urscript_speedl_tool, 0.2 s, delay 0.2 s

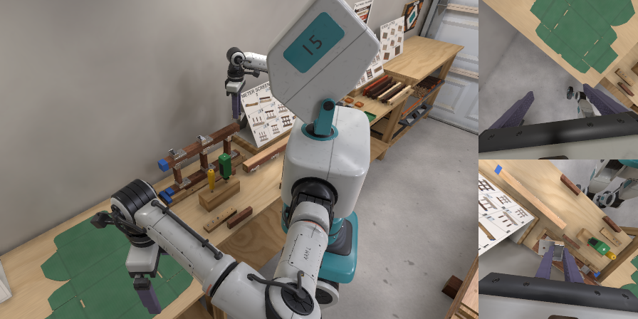R -15 689 1137, 1 100 -1, -28 -1 -96, 23. L -184 637 339, 0 100 0, -2 0 100, 128. Base. Camera 1020, 0 64 77, 100 1 0

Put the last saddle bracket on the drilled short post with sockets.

speedl(in_tool([-0.079, 0.006, 0.071, 0.00, -0.01, 0.80]), a=5) # right
rq_move(255) # right
speedl(in_tool([0.000, 0.000, 0.000, 0.00, 0.00, 0.00]), a=5) # left
rq_move(0) # left
set_base([0.000, 0.000, 0.00])
